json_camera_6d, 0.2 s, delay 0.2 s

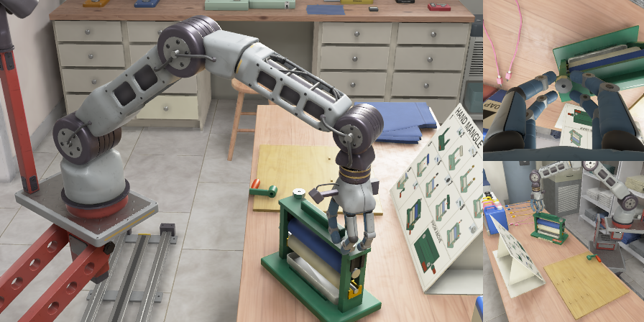R 218 162 1257, 1 88 47, -32 -45 84, 20, tips 18 -18 146, 18 18 147, -18 18 147, -18 -18 147. Base. Camera 947, -1 -88 -47
{"arm": {"position": [0.218, 0.162, 1.257], "rotation": [-0.947, 0.163, -0.276, -0.320, -0.446, 0.836], "gripper": 0.020, "thumb": [0.018, -0.018, 0.146], "index": [0.018, 0.018, 0.147], "middle": [-0.018, 0.018, 0.147], "ring": [-0.018, -0.018, 0.147]}, "base": [0.000, 0.000, 0.000]}

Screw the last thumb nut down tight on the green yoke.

{"arm": {"position": [0.218, 0.162, 1.257], "rotation": [-0.681, 0.356, -0.640, -0.732, -0.316, 0.603], "gripper": 0.021, "thumb": [0.019, -0.018, 0.146], "index": [0.018, 0.018, 0.146], "middle": [-0.018, 0.018, 0.147], "ring": [-0.018, -0.018, 0.147]}, "base": [0.000, 0.000, 0.000]}
